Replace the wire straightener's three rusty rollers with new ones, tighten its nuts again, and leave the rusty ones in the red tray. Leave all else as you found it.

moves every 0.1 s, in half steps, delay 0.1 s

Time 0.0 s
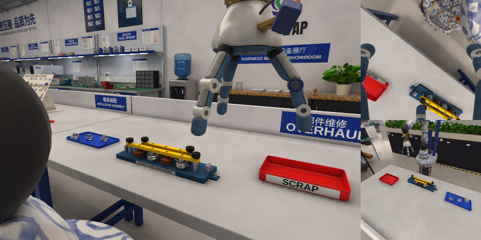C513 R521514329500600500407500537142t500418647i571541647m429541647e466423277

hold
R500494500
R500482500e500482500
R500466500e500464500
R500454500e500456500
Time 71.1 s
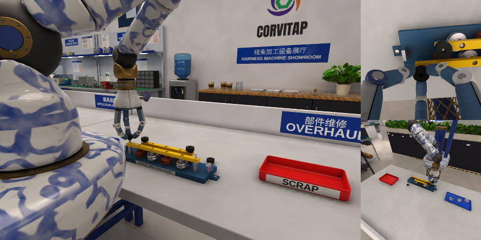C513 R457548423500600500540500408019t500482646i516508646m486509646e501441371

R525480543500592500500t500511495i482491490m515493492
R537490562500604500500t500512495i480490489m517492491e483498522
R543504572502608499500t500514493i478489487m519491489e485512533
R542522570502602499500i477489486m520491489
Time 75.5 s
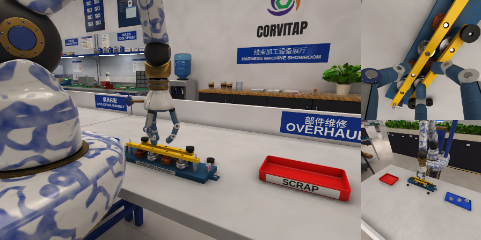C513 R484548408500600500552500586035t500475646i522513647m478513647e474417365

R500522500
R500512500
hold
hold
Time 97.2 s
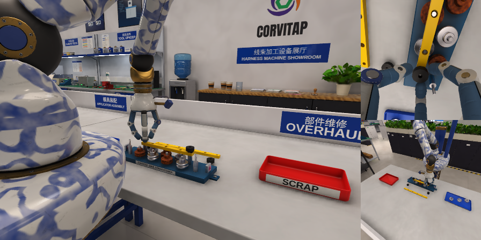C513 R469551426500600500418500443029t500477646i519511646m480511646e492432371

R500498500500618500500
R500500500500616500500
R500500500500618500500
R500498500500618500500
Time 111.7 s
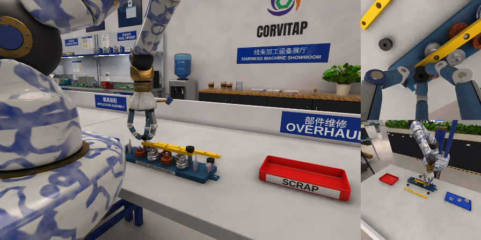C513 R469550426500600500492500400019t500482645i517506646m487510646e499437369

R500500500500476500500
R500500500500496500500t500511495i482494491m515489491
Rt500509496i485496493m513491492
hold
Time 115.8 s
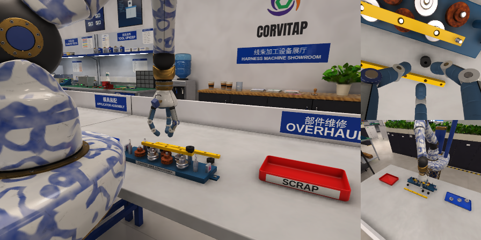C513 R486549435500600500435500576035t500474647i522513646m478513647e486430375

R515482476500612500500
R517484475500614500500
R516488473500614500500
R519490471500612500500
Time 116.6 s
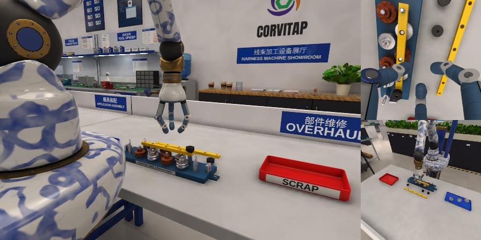C513 R493543423500600500585500553035t500474647i522513646m478513647e473420372

R525500465500616500500
R524500463500614500500
R522500464500612500500e491494496
R522502467500612500500
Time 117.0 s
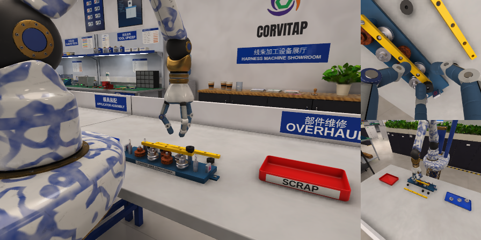C513 R499543415500600500595500470035t500474647i522513646m478513647e469418372

R521502470500614500500
R518502472500614500500
R515504476500614500500
R515504479500614500500
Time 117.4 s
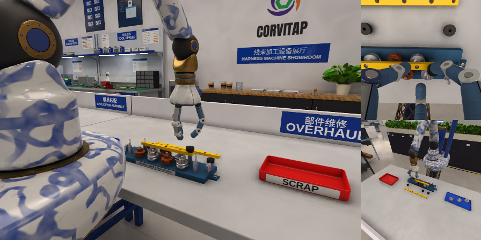C513 R503544409499600501540501409035t500474647i522513646m478513647e467418372

R513504483500614500500
R509506485500614500500
R507508488498612501500
R505508492498604501500e470516535
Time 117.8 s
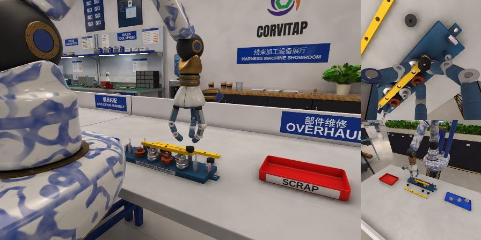C513 R506545405499600501457501410035t500474647i522513646m478513647e463419376

R502504496499566498500e472512527
hold
R502498499500502500500
hold
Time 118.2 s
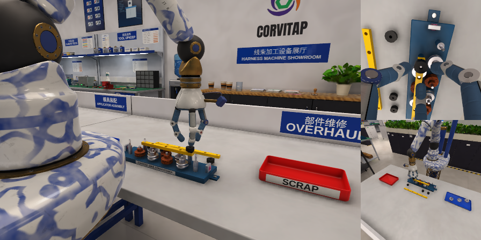C513 R506546404500600500418500442035t500474647i522513646m478513647e459421381

R500502500
R500514500e498512515
R500526500e497520525
R500528500
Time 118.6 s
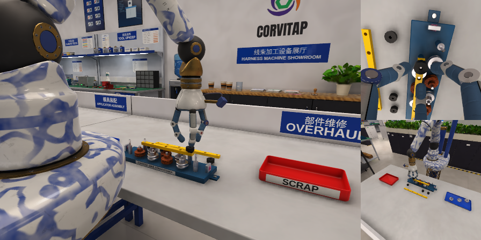C513 R506547404499600501419500442035t500474647i522513646m478513647e459422382

R500522500
R500512500
hold
hold
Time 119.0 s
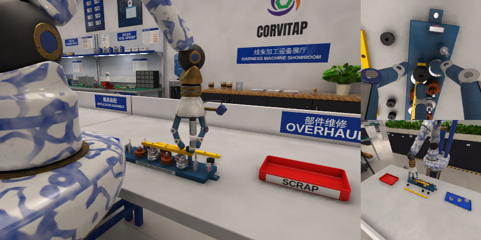C513 R506552404499600500419500442035t500474647i522513646m478513647e460425385

hold
R500500500500498500500t500505500i496498500m505497500
R500500500500496500500
R500500500500500500500t500505500
Rt500505500i496498500m505497500
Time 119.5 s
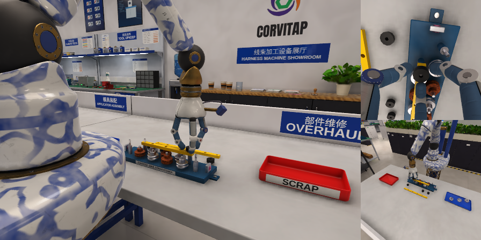C513 R506552404499600501420500441029t500478647i520512646m481511647e460425385

R500500500500500500500t500505500i496498500m505497500
R500500500500496500500t500505500m502499500
R500500500500494500500t500504498i496497498m505497497
R500500500500486500500t500511494i487492492m515491491
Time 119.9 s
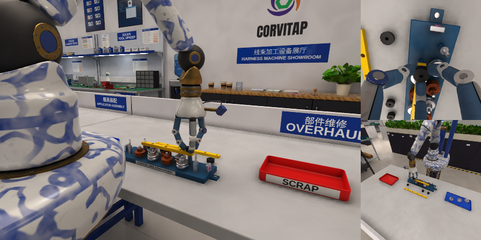C513 R506552404499600501420500440022t500482647i517510647m483510648e460425385

R500500500500448500500t500518490i479487486m523487485
R502498499500406500500t500514493i483489490m519489489
R500498500500386500500t500515493m519489489
R500498500500382500500t500517491i482487488m521488487
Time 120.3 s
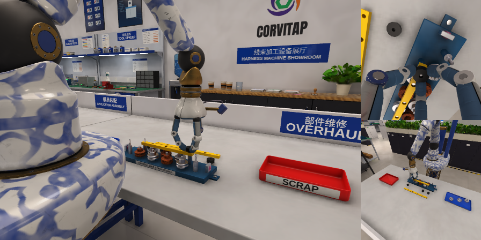C513 R506552404499600500448500414019t500483646i515510645m485509646e463424383

R500498500500380500500t500518490i480486487m524487485
R502498499500382500500t500519489i479485485m525486484
R502498499500382500500
R500498500500382500500i479485486
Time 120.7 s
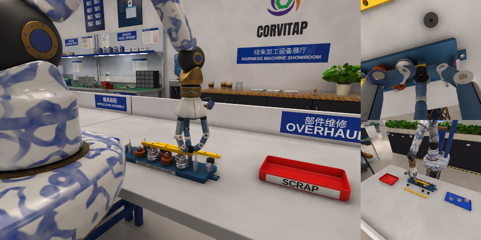C513 R506552404500600500534500406018t500483646i515510645m485509646e469422378

R500498500500382500500
R500498500500380500500
R500498500500382500500
R500498500500384500500
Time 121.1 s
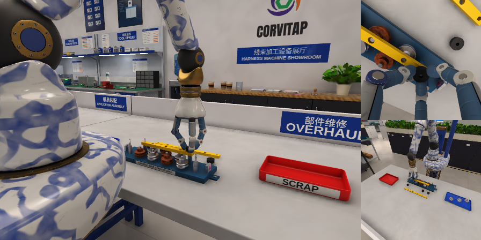C513 R506552404500600500595500468018t500483646i515510645m485509646e474421373

R500498500500380500500
R500498500500382500500
R500498500498380501500
R500498500498382501500e534504469
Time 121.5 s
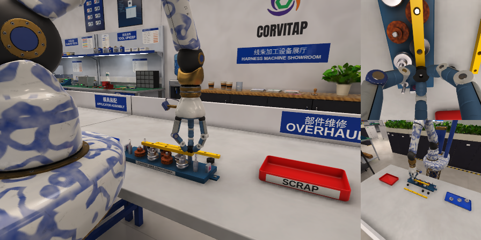C513 R507552404500600501585499553018t500483646i515510645m486509646e480421367

R500498500500382500500
R500498500501382502500
R500498500498382501500i479484486m523485485
R500498500500382500500
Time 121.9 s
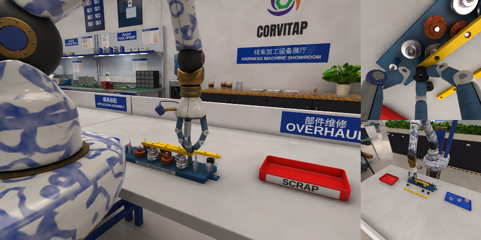C513 R507552404500600500512500599018t500483646i515510645m486509646e487422361

R499498498500382500500
R499498498500382500500
R499498498500382500500
R499498498500380500500
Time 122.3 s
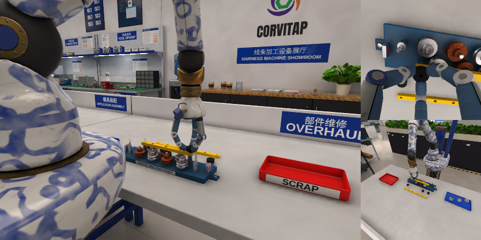C513 R507552404500600500430500572018t500483646i515509645m486509646e493424356

R499498498498380501500
R499498498498382501500
R501498497500382500500
R501498497500382500500
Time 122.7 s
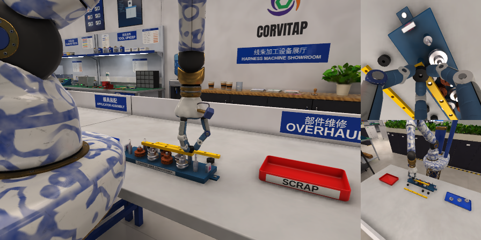C513 R507551404500600500400500491018t500483646i515509646m485508646e499428350

R500498500500382500500
R500498500500390500500e531526471
R502498499500432500500
R502498499500474500500
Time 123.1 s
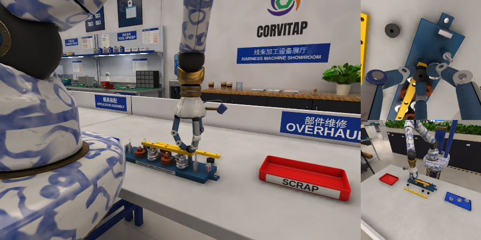C513 R507551404500600500443500418018t500483646i515509646m485508646e506433344

hold
hold
R500498500500504500500t500515493i484488490m518488489
R500498500500508500500t500505498i494496497m507496497
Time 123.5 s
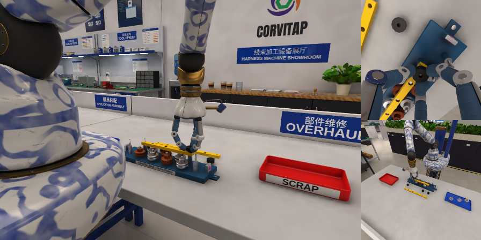C513 R507551404500600500453500412018t500483646i515509646m485508646e507434343

R500498500500510500500t500499500i500501500m499500500
R500498500500518500500t500499500i501501500m499500500
R502498499500558500500t500498500i501501500m499500500
R500500500500598500500t500498499i502501499m499500499
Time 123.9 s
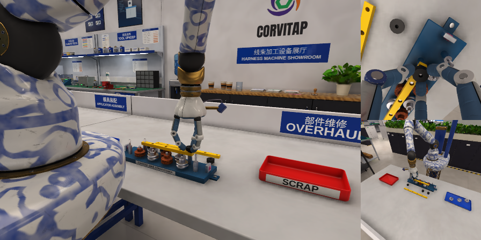C513 R507551404500600500446500416022t500481647i516510646m483510647e506433343

R500500500500614500500t500497499i502501500m498500499
R500498500500616500500
R500498500500616500500t500499500
R500500500500620500500
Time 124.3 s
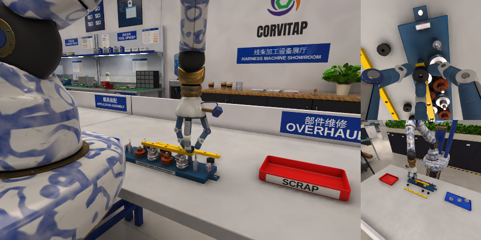C513 R507551404500600500402500480027t500478646i518511646m482510646e500428349

R500500500500618500500m499501500
R500498500500616500500i501501500
R500498500500616500500t500499501i502501501e473488524
R500500500500618500500
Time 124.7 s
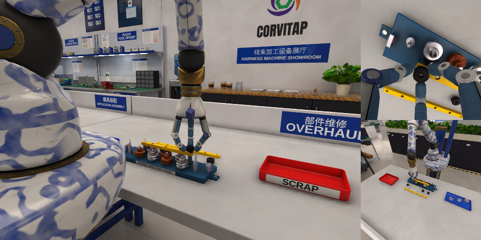C513 R507551404500600501423500564028t500478646i518511646m481511646e493424355

R500500500500618500500m499501500
R500498500500618500500
R500498500500618500500
R500500500500618500500
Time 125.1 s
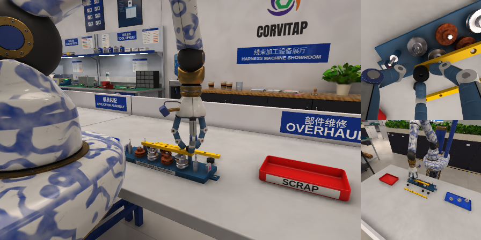C513 R507551404500600501501499600030t500477647i520512647m480512646e487422361

R500500500500618500500
R500500500500618500500
R500500500500618500500
R500500500500616500500e479498518
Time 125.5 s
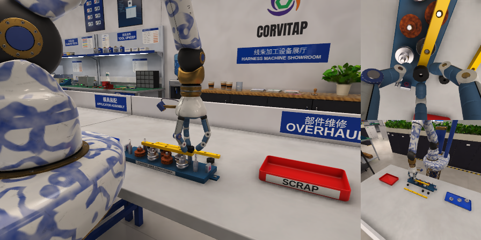C513 R507551404500600500578500562031t500477647i520512647m480512646e481421366

R500500500500618500500
R499500498500616500500
R498500501500618500500
R498500501500618500500
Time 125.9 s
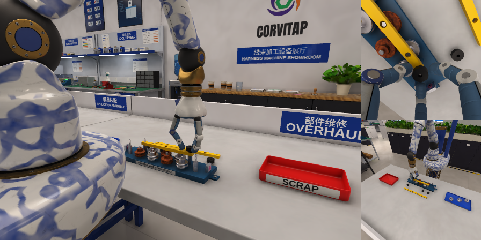C513 R507551404500600500598500479031t500477647i520512647m480512646e476421371

R500498500500618500500
R502498499500618500500
R500500500500618500500
R500500500500618500500
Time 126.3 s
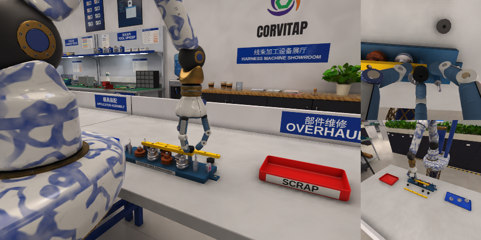C513 R507551404499600500545501411031t500477647i520512647m480512646e470422376

R499500498499618498500
R499500498499618498500e473508524
R500500500500616500500
R500500500500610500500
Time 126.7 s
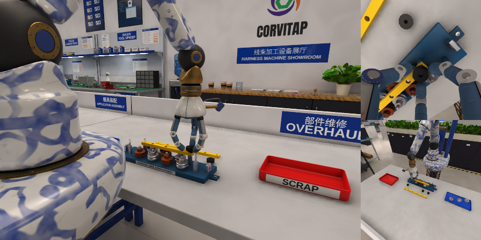C513 R506552404499600500459500409031t500477647i520512647m480512646e464423382

R500500500500568500500
R500500500500524500500
hold
hold
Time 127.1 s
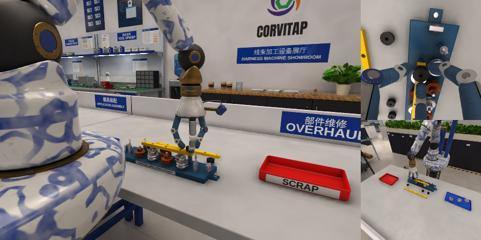C513 R506552404499600501418500442031t500477647i520512647m480512646e460425385

R498500501500502500500t500503500i497498500m502499500
R500500500500504500500t500505500i495497500m504498500
R500500500500500500500t500505500
R500500500500496500500t500505500i495497500m504498500
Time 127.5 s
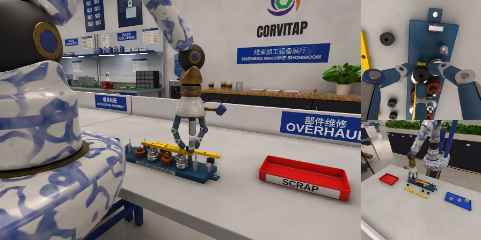C513 R506552404499600501417500444027t500479647i518511647m481511646e460425385

R500500500500494500500t500501499i499499499m504497500
R500500500500486500500t500500499
R500500500500446500500t500507497i491495496m506496497
R500500500500404500500t500513495i485491492m512494493
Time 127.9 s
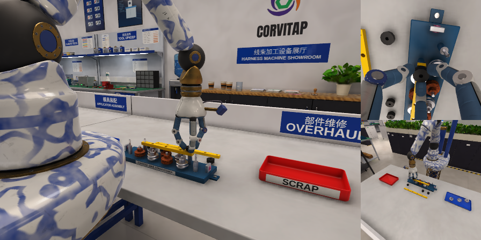C513 R506552404499600501421500439022t500480647i517510647m484509647e460425385

R500498500500386500500t500514494i483489491m515493491
R500498500500382500500t500514493i483487489m518493490
R499498498500380500500t500515493i481486488m519493489
R501498497500382500500t500516492i480485487m520493489
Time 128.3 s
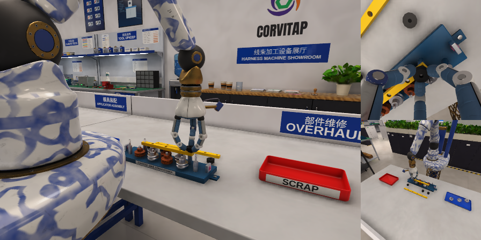C513 R506552404499600500488500401019t500483646i515510646m484507646e466423380

R502498499500382500500
R502498499500380500500m520493489
R502498499500380500500
R502498499500380500500
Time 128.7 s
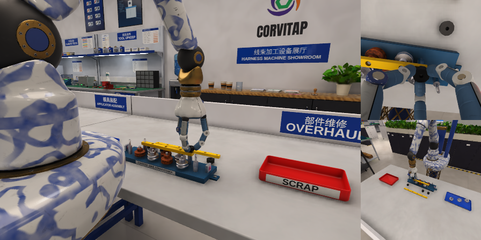C513 R506552404500600500570500428018t500483646i514510646m484507646e471421375

R502498499500382500500
R502498499500382500500i481485487m521494489
R500498500498382501500e533500470
R500498500498380501500
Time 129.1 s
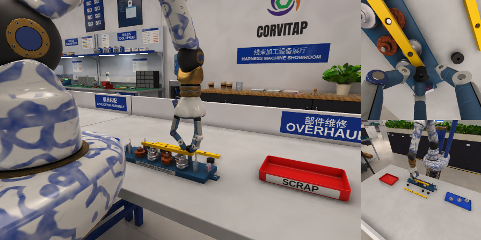C513 R506552404500600500600500510018t500483646i515510646m484507646e477421370

R501498502500380500500
R500498500500382500500
R500498500500382500500
R500498500498382501500
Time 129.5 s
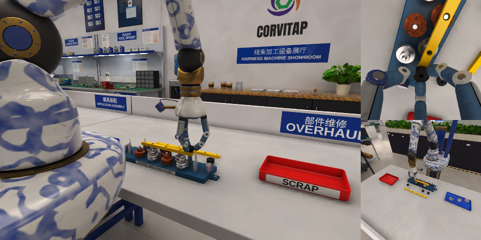C513 R507551404500600500554499584018t500483646i515509646m485508646e483421364

R500498500498382501500i481485488m521495489
R498498501500380500500
R498498501500380500500
R497498499500380500500
